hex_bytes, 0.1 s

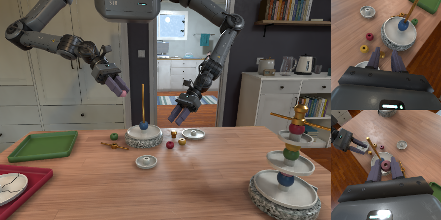R -159 159 731, 66 65 -39, -51 0 -86, 29. L 41 286 766, -59 65 -49, -64 0 77, 34. Base. Camera 1186, 0 30 95, 100 -1 0

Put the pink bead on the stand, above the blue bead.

91B79E80E800800800E07750775781800800800A46800800800
